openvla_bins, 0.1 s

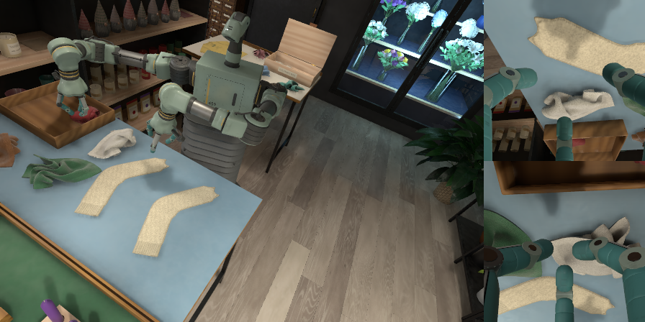R -644 -194 1052, -21 72 66, 85 -19 48, 21, tips 0 -21 144, 15 9 143, -15 9 143. L -324 -79 1031, -43 54 72, -16 74 -65, 68, tips 0 49 147, 33 -19 147, -34 -19 147. Base. Camera 857, 21 -72 -66

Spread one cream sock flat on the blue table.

133 139 120 131 119 120 72 128 128 128 128 128 128 128 128 128 128 130 132 124 132 123 88 128 125 128 128 128 128 128 128 128 128 128 128
